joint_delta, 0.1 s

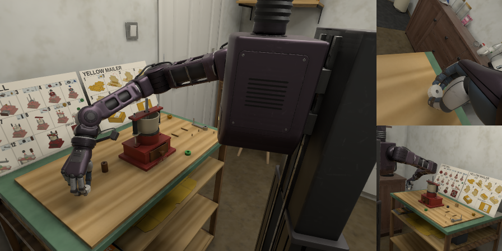R joints 72 19 -97 77 106 -46 -53, 477 61 72, 1 0 -100, -14 99 0, 19, tips 12 21 104, 20 54 105, 5 53 105, -8 34 50, -18 33 46. Torso joints 720. Base. Camera 103 488 523, 17 -88 -43, -98 -22 5

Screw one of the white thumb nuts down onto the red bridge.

R548589496602519482518485t502512497i499493498m500496498r500500499l500500499 B500500500
